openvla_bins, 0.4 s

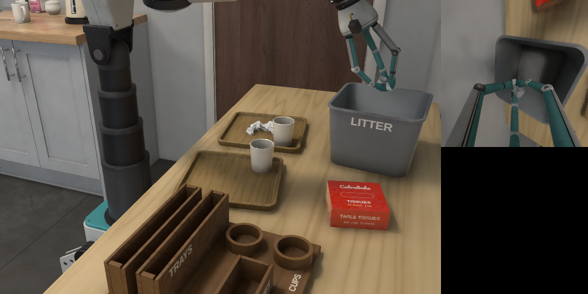R 381 -143 983, 51 81 29, -55 5 83, 1, tips 0 -6 200, 6 4 201, -7 4 201. Base. Camera 497, -1 -90 -44

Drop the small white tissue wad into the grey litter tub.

132 141 132 128 128 129 22 128 103 133 154 142 135 103 143 135 128 128 128
